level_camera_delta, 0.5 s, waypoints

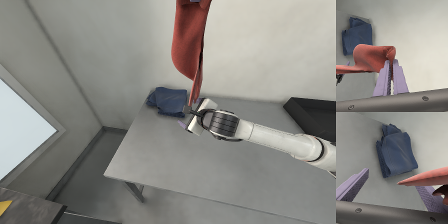R 93 374 403, -21 57 80, 51 -63 58, 111. L 61 -28 351, 1 54 84, 1 -84 54, 6. Base. Head 6 43. Camera 565, 0 68 73, 100 0 0

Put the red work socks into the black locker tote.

R506500497498506497500 L500500500500500500494 E501500
